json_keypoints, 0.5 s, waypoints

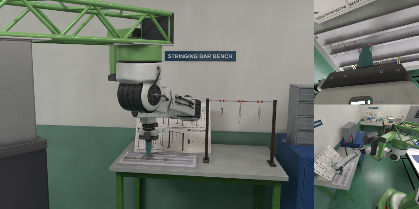R 759 421 853, 0 0 -100, 55 -83 0, 0. Base. Camera -325 -743 1337, 69 71 -14, 71 -70 0
{"arm": {"points": [758.8, 420.3, 973.2, 753.1, 429.0, 853.2, 764.1, 412.4, 853.1]}, "base": [0.0, 0.0, 0.000]}

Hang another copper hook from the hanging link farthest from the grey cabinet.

{"arm": {"points": [742.5, 391.6, 981.4, 741.9, 410.1, 861.9, 758.8, 385.3, 861.7]}}
